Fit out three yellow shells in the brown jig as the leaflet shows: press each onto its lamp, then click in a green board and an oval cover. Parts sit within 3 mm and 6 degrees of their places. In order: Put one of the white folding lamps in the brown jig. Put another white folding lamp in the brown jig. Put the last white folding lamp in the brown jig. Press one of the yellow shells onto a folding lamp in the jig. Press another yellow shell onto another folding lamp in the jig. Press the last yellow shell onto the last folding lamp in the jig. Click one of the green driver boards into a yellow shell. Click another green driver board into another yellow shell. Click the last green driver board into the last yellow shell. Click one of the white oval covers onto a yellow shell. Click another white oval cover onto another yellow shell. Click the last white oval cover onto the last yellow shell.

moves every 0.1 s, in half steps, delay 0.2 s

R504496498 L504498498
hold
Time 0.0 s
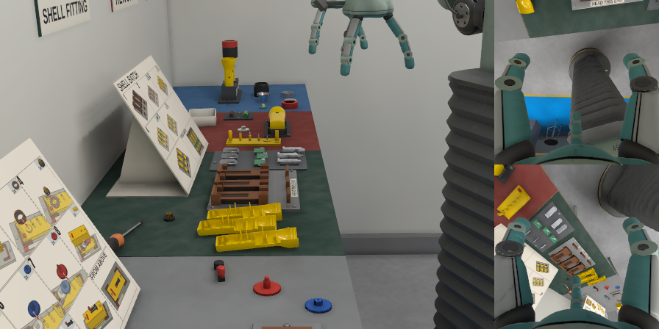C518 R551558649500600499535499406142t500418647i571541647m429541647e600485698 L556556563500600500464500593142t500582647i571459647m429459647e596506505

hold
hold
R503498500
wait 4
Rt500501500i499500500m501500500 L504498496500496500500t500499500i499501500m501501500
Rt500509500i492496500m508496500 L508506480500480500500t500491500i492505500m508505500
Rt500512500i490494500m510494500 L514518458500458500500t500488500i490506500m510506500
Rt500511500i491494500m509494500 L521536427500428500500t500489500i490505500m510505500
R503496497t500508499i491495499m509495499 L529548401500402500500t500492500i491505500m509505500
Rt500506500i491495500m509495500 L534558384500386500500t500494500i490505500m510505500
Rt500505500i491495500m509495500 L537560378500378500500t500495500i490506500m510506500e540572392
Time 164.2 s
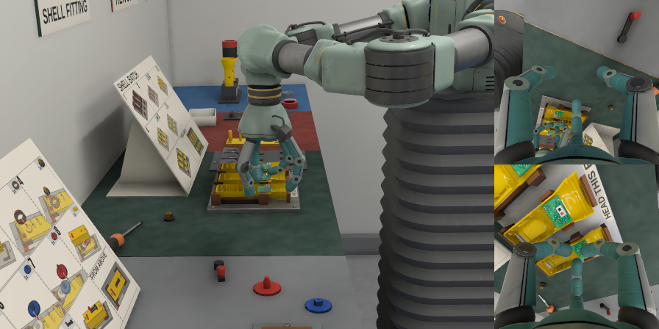C518 R505618584498600504542505409014t500485631i512507630m487508631e532558645 L504603524499600500433500425070t500544647i538479647m463479647e551544471

R458496642497532500500t500499501m499500501
R458498639497532500500
R458498639497532500500e527506588
R458498639497532500500e530506582
R458498642497534500500e530506574
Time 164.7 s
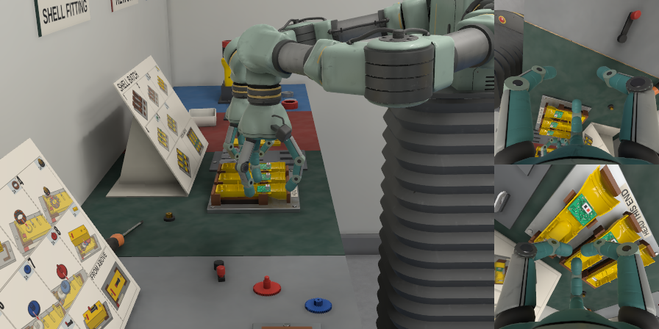C518 R496617611499600502521502402016t500484633i514508632m486508632e535557667 L504603524499600500433499425070t500544647i538479647m463479647e551544471

R460502640497532500500
R461508630497530500500
R471524599497522500500
R484540561500514500500
R494536527
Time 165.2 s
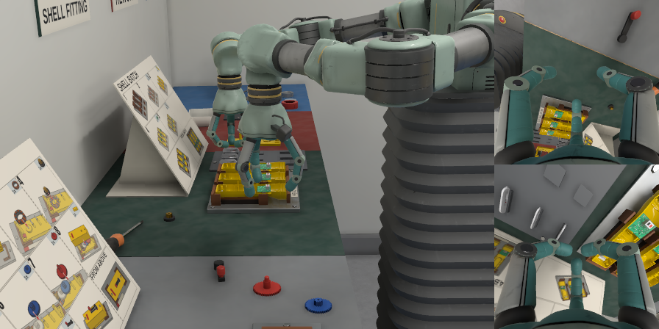C518 R487618638500600500499500400016t500484633i514508632m486508633e541558683 L504603524499600500433499425070t500544647i538479647m463479647e551544471

hold
R501506501
hold
hold
hold
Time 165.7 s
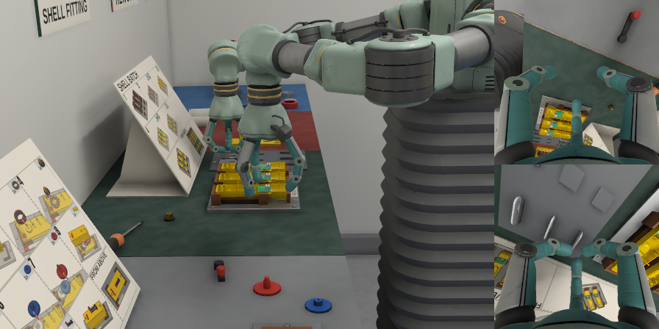C518 R485624643500600500495500400016t500484633i514508632m486508633e543561685 L504603524499600500433499425070t500544647i538479647m463479647e551544471

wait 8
R503496500
hold
hold
R500514500500502500500
R499530499
R499540499
R500536500
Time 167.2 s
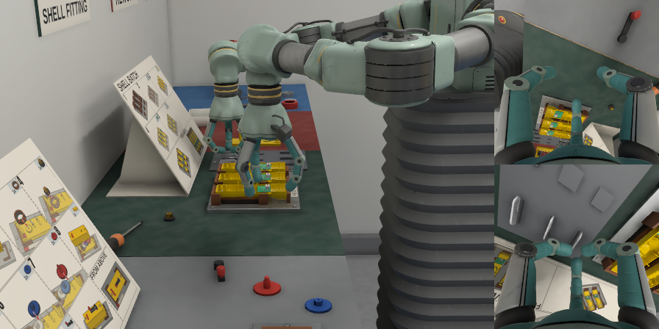C518 R485624643500600500495500400016t500484633i514508632m486508633e543561685 L504603524499600500433499425070t500544647i538479647m463479647e551544471

R500522500499500501500
R503510500
hold
R503498500t500504500i497498500m504498500
Rt500505500i496498500
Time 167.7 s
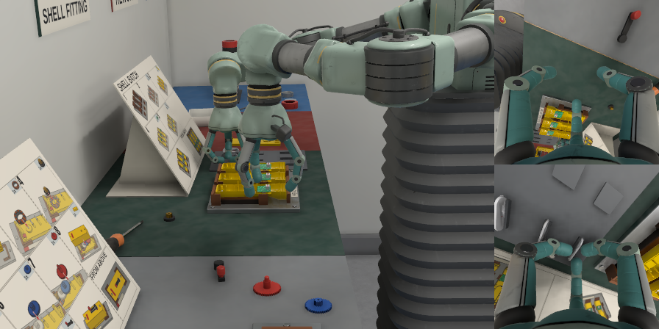C518 R484630643500600500494500400016t500484633i514508632m486508633e543565683 L504603524499600500433499425070t500544647i538479647m463479647e551544471

Rt500505500m504498500
Rt500505500i496498500m504498500
Rt500505500i496498500m504498500
Rt500499500i496497500m505497500
Ri496497500
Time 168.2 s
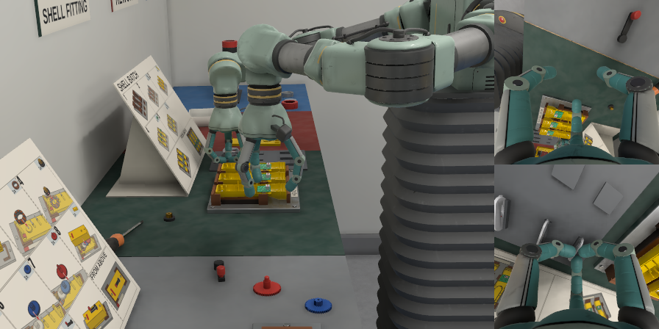C518 R484631642500600500494500400006t500490633i510506633m490506633e543565683 L504603524499600500433499425070t500544647i538479647m463479647e551544471

Rt500499499i495497499m505496499
Rt500506496i495497495m505497495
Rt500515490i485491485m516491485
Rt500521483i477487473m523486472
Rt500522481i476485471m525485470
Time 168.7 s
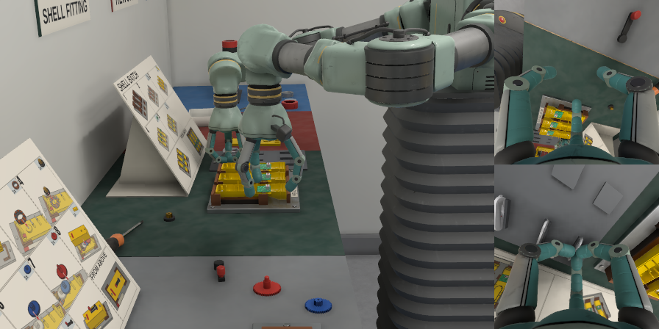C518 R484631642500600500494500400001t500489633i506504633m494504633e543565683 L504603524499600500433499425070t500544647i538479647m463479647e551544471

Rt500522481
hold
hold
R501478501
R504456498
R510426490
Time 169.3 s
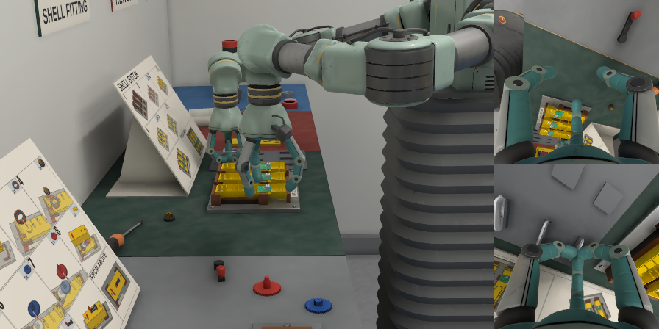C518 R485631642500600500494500400000t500491632i505505632m495505632e543565683 L504603524499600500433499425070t500544647i538479647m463479647e551544471

R520414472
R539430443497500500500
R556458416496500499500
R568484397494500500500
R572494390494500500500
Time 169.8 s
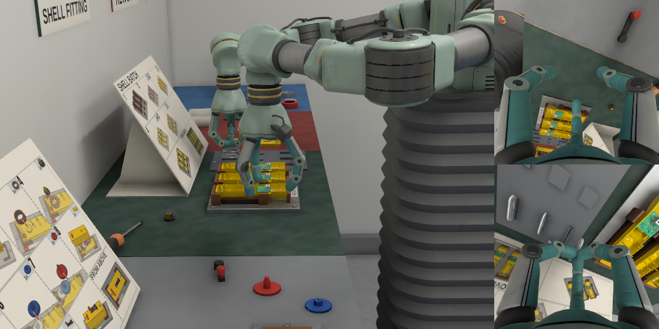C518 R488618637499600499494499400000t500491632i505505632m495505632e542559684 L504603524499600500433499425070t500544647i538479647m463479647e551544471

R572498387494500500500
R570500393493500499500
R558512414
R540522442
R523522469497500500500
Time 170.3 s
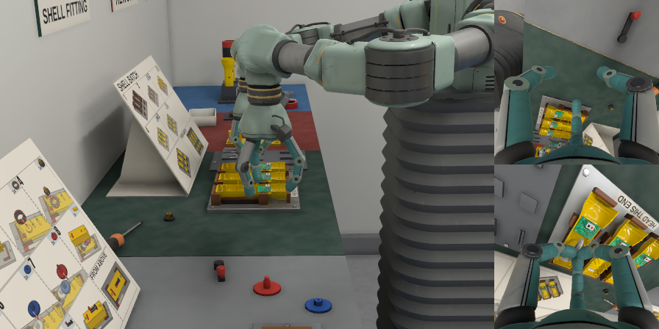C518 R502617615499600496494496400000t500491632i505505632m495505632e540562679 L504603524499600500433499425070t500544647i538479647m463479647e551544471

hold
hold
hold
hold
hold
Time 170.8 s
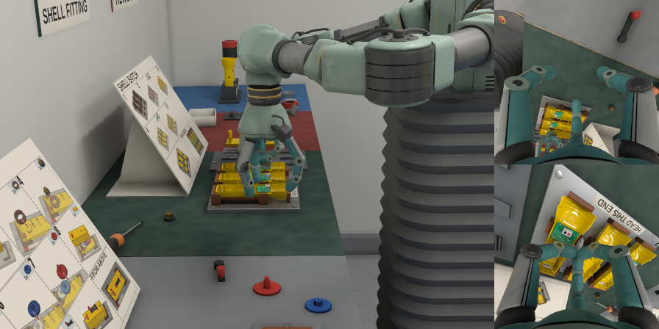C518 R505620609500600494494494400000t500491632i505505632m495505632e540566675 L504603524499600500433499425070t500544647i538479647m463479647e551544471

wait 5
R500506503
R500516503
R500522503500502500500
R501522501
R500520500
R501520499
R503524500
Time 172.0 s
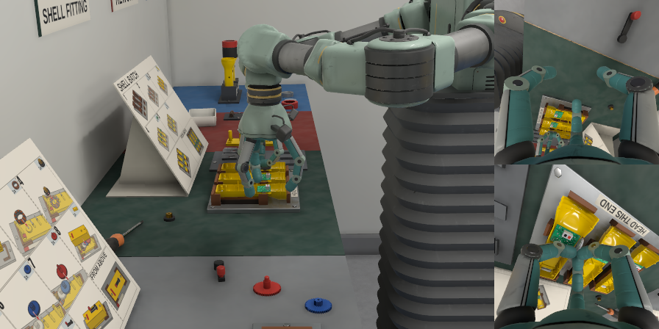C518 R505624610500600494494494400000t500491632i505505632m495505632e540568675 L504603524499600500433499425070t500544647i538479647m463479647e551544471

R503530500
R503530500
hold
hold
R503518500t500521482
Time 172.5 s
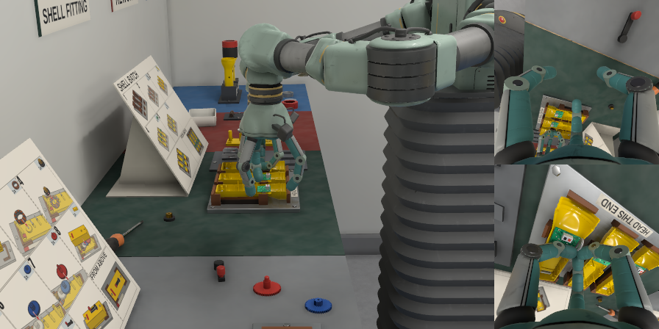C518 R505625610499600494493494400000t500491632i505506632m495506632e541569674 L505603524499600500433499425070t500544647i538479647m463479647e551544471

R503508500
R501500501
R503494503498498496500
R503492503497498494500
R503490503497500494500
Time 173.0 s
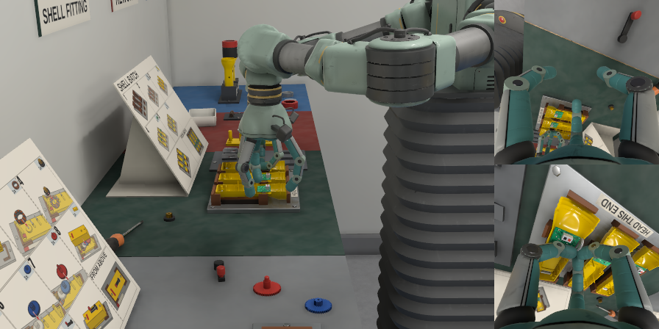C518 R505625610499600495493495400000t500491632i505505632m495505632e540568674 L504603524499600500433499425070t500544647i538479647m463479647e551544471

R503492503498500496500
hold
hold
hold
hold
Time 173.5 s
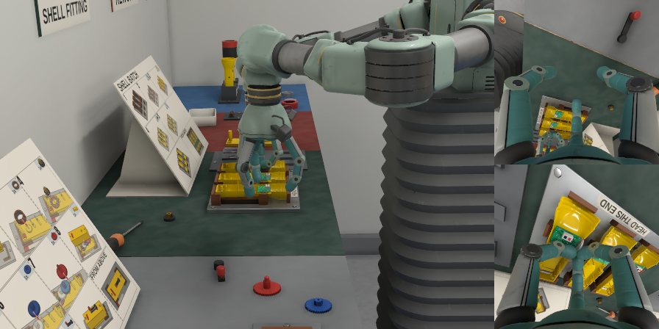C518 R505624610502600494493494400000t500491632i505505632m495505632e540568674 L504603524499600500433499425070t500544647i538479647m463479647e551544471

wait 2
R503500500500500503500
R504502501500500506500i476484472m524484471
Rt500515487i482488480m518487480
R504500501499500504500t500503495i496495493m504495493
Rt500494500i507502500m493502500
R501498501t500493501i508503501m491503501
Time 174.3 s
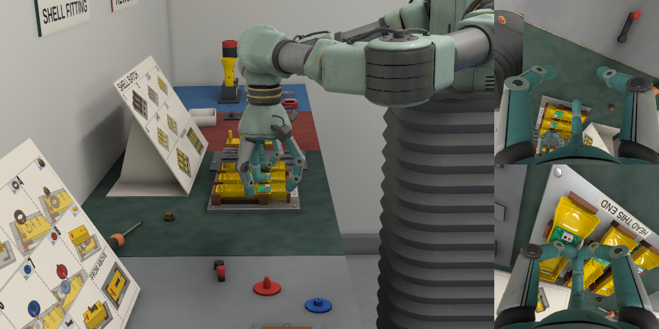C518 R505624610500600494494494400000t500491632i505505632m495505632e540568674 L504603524499600500433499425070t500544647i538479647m463479647e551544471

Rt500493502
Rt500496501
Rt500499500i502501501
R501494501
R501480501
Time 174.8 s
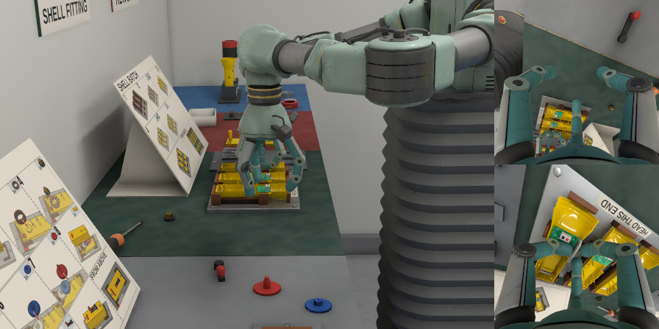C518 R505624610500600494494494400015t500484633i513508632m486508633e541569675 L504603524499600500433499425070t500544647i538479647m463479647e551544471

R500464506
R490456532501500501500
R478458562503500500500
R465472593
R457484611504500498500
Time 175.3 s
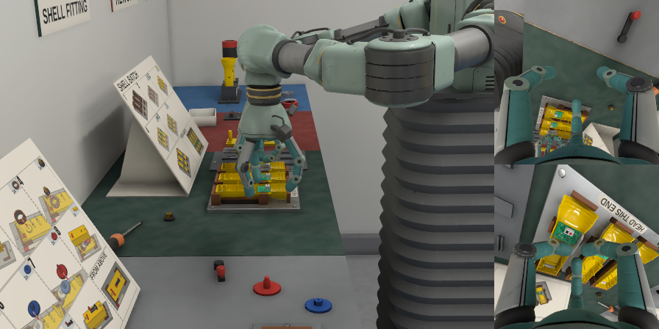C518 R504620612499600494494494400016t500484633i513508633m486508633e540566676 L504603524499600500433500425070t500544647i538479647m463479647e551544471

R455494619
R453496621506500500500
R453498621
R453498621506500500500
R453504618506500500500
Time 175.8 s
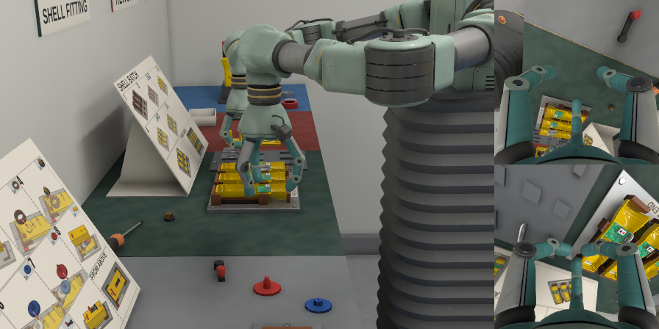C518 R495617633500600497494497400016t500484633i513508633m486508633e543560686 L504603524499600500433499425070t500544647i538479647m463479647e551544471

R457512608
R470528579
R485538546
R495532520
R500518506501500501500
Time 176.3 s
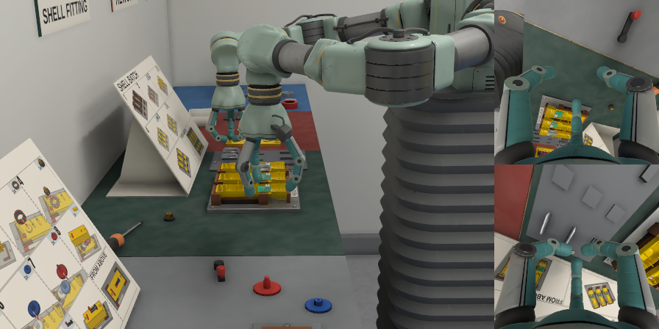C518 R486620654501600499494499400016t500484633i513508633m486508633e546557692 L504603524499600500433499425070t500544647i538479647m463479647e551544471

hold
hold
hold
hold
hold
hold
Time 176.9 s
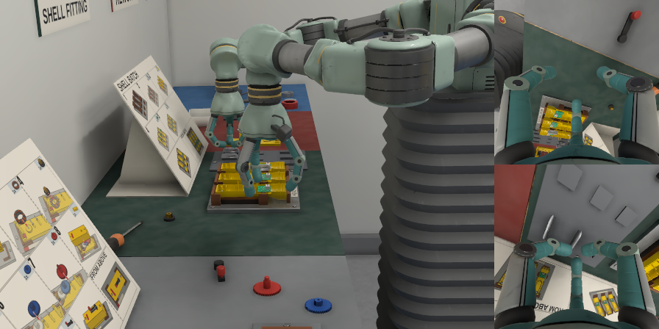C518 R486624656500600500494500400016t500484633i513508633m486508633e547559692 L504603524499600500433499425070t500544647i538479647m463479647e551544471

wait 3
R501514501
R501530501
R501540501
R501536501
R501522501
R503510500
hold
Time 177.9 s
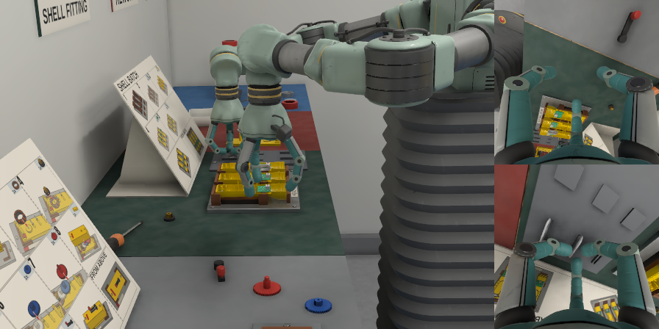C518 R485629656500600500494500400016t500484633i513508633m486508633e547562691 L504603524499600500433499425070t500544647i538479647m463479647e551544471

Rt500505500i497498500m504498500
Ri496497500
Rt500505500i496497500m505497500
Rt500505500i496497500m505497500
Ri495497500m505497500
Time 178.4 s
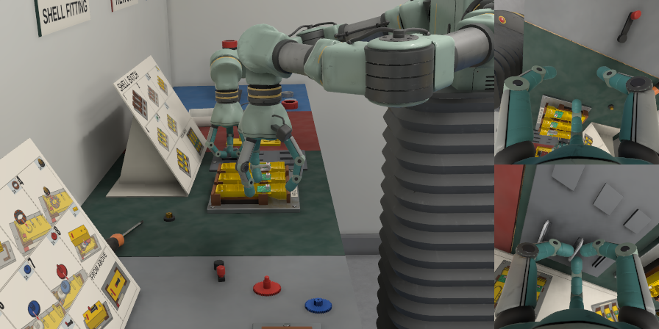C518 R485631656500600500494500400011t500487633i512507633m488507633e547563691 L504603524499600500433499425070t500544647i538479647m463479647e551544471

Rt500499500i499500500m505497500
Rt500501499i498499499m502499499
Rt500510493i489493490m511493490
Rt500518486i479488479m520488478
Rt500522481i475485470m525485469
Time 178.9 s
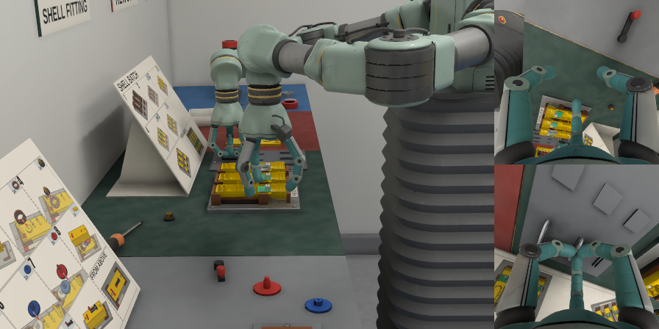C518 R485630656500600500494500400004t500489633i508505633m493505634e547563691 L504603524499600500433499425070t500544647i538479647m463479647e551544471

Ri476485472m524484471
Ri476484472
Rt500521481
hold
hold
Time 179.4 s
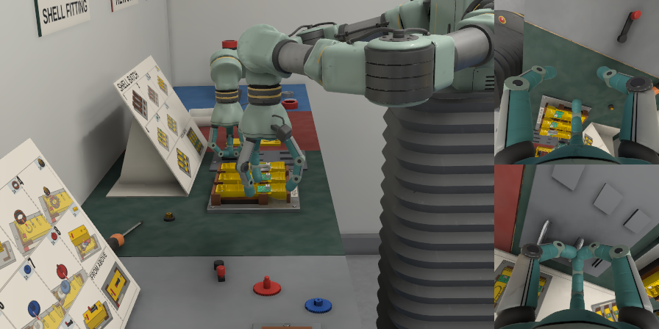C518 R485631656500600500494500400000t500491632i505505632m495505632e547563691 L504603524499600500433499425070t500544647i538479647m463479647e551544471

R503474500
R503450497
R508424480
R514418456
R525434420497498500500e481484477
R533460388e477502460
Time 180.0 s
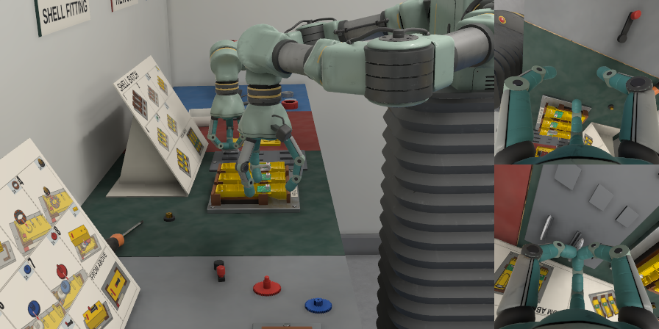C518 R486623654500600500494500400000t500491632i505505632m495505632e546560692 L504603524499600500433499425070t500544647i538479647m463479647e551544471

R541484368
R542496361497500500500
R542498358496500502500
R542498358494500500500
R542496358494500500500
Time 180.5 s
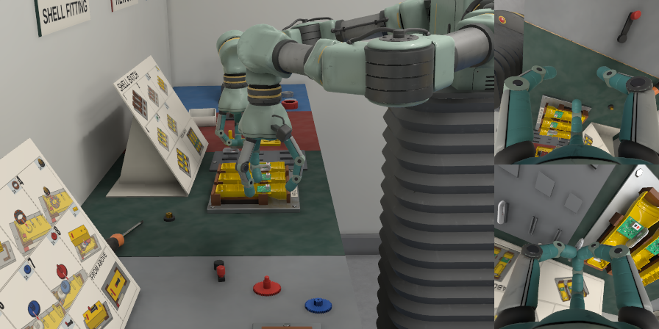C518 R492617631500600499495499400000t500491632i505505632m495505632e542559685 L504603524499600500433499425070t500544647i538479647m463479647e551544471

R542498361
R542498361494500500500
R542500367
R534512393
R524522424497500500500e491510442
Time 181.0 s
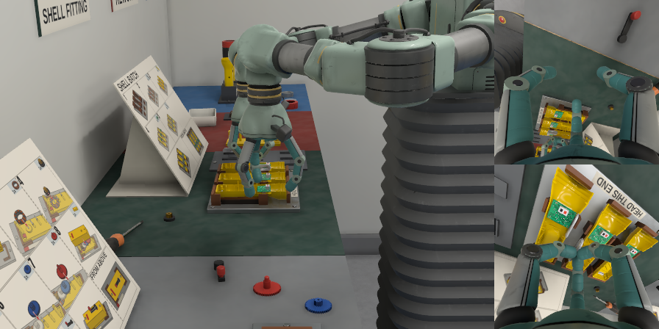C518 R500617603500600496495496400000t500491632i505505632m495505632e537563668 L504603524499600500433499425070t500544647i538479647m463479647e551544471

R513522460
R507512484
hold
hold
hold
